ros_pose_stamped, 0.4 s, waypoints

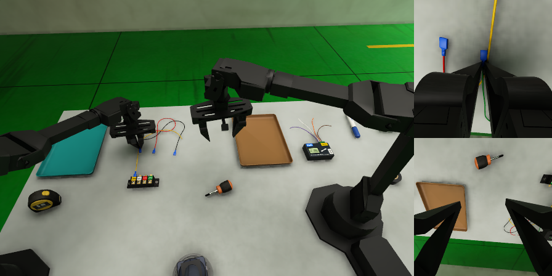R 294 -138 1052, 0 -5 -100, 3 100 -5, 66. L 461 127 864, 0 0 -100, 4 100 0, 3. Camera -85 -16 1514, 62 -13 -77, -21 -98 0
right_pose: {position: {x: 0.2936, y: -0.1383, z: 1.0519}, orientation: {x: 0.015, y: 1.000, z: -0.023, w: 0.000}}
right_gripper: {position: 0.0660}
left_pose: {position: {x: 0.4609, y: 0.1270, z: 0.8636}, orientation: {x: 0.022, y: 1.000, z: -0.001, w: 0.001}}
left_gripper: {position: 0.0031}

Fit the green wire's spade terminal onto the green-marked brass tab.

right_pose: {position: {x: 0.2936, y: -0.1382, z: 1.0519}, orientation: {x: 0.014, y: 1.000, z: -0.023, w: 0.000}}
left_pose: {position: {x: 0.4339, y: 0.1104, z: 0.8854}, orientation: {x: 0.036, y: 0.999, z: -0.003, w: 0.003}}
left_gripper: {position: 0.0000}
